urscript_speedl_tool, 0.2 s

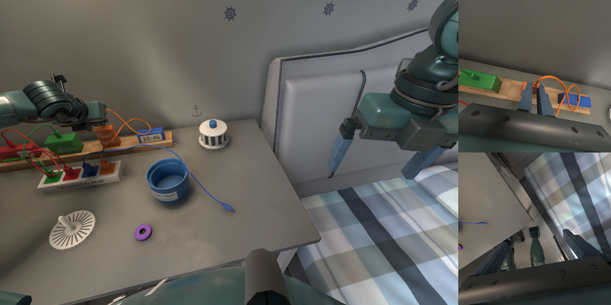R 237 254 228, 0 100 0, 99 0 -14, 110. L -393 361 505, -16 73 67, 98 1 22, 10. Base. Camera 1250, 0 69 72, 100 0 0

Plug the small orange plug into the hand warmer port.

speedl(in_tool([0.000, 0.000, 0.000, 0.00, 0.00, 0.00]), a=5) # right
rq_move(0) # right
speedl(in_tool([-0.001, 0.001, 0.007, 0.00, -0.01, -0.06]), a=5) # left
rq_move(255) # left
set_base([0.000, 0.000, 0.00])
